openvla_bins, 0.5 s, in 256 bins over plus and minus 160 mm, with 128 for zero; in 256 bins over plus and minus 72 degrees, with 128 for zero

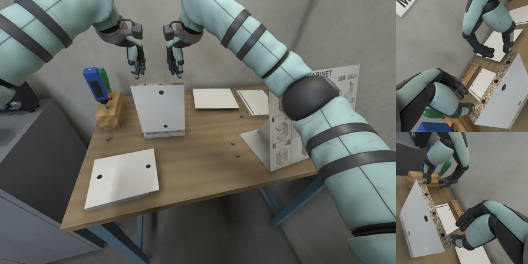R -65 -182 472, -4 74 68, -56 -58 60, 18, tips 13 24 105, 18 55 105, 4 55 106. L -175 -175 455, -4 73 68, -10 67 -73, 18, tips 13 -24 105, 17 -55 106, 3 -55 105. Base. Head -14 32. Camera 439, 5 -73 -68

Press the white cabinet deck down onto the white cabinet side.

128 135 133 128 128 128 56 128 128 128 128 128 128 128 128 128 127 135 134 128 128 128 57 128 128 128 128 128 128 128 128 128 128 128 128 128 128
